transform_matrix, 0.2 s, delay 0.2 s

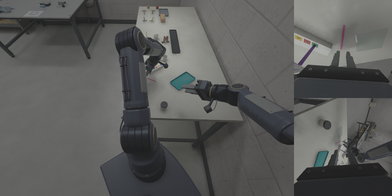R 396 310 212, -27 81 -52, -50 34 80, 30. L 369 640 62, -17 26 -95, -84 -53 1, 20. Camera 11 65 719, 30 49 -82, 85 -52 0
right matrix: -0.824 -0.500 -0.265 0.396 -0.469 0.341 0.815 0.310 -0.317 0.796 -0.515 0.212; gripper: 0.030
left matrix: 0.507 -0.845 -0.169 0.369 -0.805 -0.535 0.257 0.640 -0.307 0.006 -0.952 0.062; gripper: 0.020

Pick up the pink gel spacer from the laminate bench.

right matrix: -0.811 -0.523 -0.263 0.395 -0.478 0.332 0.813 0.312 -0.338 0.785 -0.519 0.212
left matrix: 0.478 -0.864 -0.160 0.374 -0.823 -0.504 0.264 0.642 -0.308 0.005 -0.951 0.055
